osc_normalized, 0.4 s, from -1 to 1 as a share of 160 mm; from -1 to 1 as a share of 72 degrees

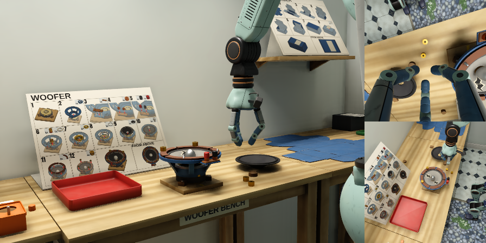R 402 8 120, 1 0 -100, 76 65 1, 26, tips 0 -21 147, 18 10 146, -18 11 146. Base. Camera -349 746 321, 81 -57 -14, -58 -82 -3

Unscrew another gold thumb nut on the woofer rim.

[0.358, 0.230, 0.147, 0.001, 0.000, -0.642, 0.63, 0.000, 0.000, 0.000, 0.000, 0.000, 0.000, 0.000, 0.000, 0.000, 0.000, 0.000, 0.000]
